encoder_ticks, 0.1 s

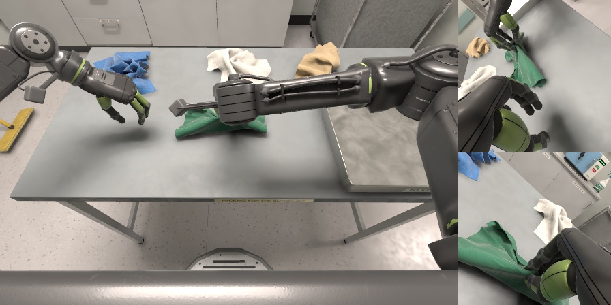R joints 86 19 -99 111 37 -81 93, 483 17 879, 14 1 -99, 98 11 14, 0, tips 14 39 123, 21 49 125, 4 50 124, -13 58 120, -27 48 109. L joints 62 58 -58 92 107 -77 -58, 467 252 888, 0 -1 -100, -9 100 -1, 33, tips 15 -23 124, 24 -71 125, 6 -71 125, -10 -40 66, -22 -40 59. Torso joints 371. Base. Head 0 58. Camera 92 2 1325, 53 0 -85, 0 -100 0
3024,2265,921,3307,2466,1123,3106,0,14,39,123,21,49,125,4,50,124,-13,58,120,-27,48,109,2748,2708,1387,3090,3264,1176,1385,33,15,-23,124,24,-71,125,6,-71,125,-10,-40,66,-22,-40,59,371,0,0,2048,2047,2708

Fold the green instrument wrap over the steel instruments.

3031,2268,929,3310,2480,1122,3098,0,19,70,108,19,28,115,5,41,120,-13,57,120,-27,48,109,2748,2709,1387,3091,3264,1176,1385,33,15,-22,124,24,-71,125,6,-70,126,-10,-40,66,-21,-40,58,371,0,0,2048,2047,2708
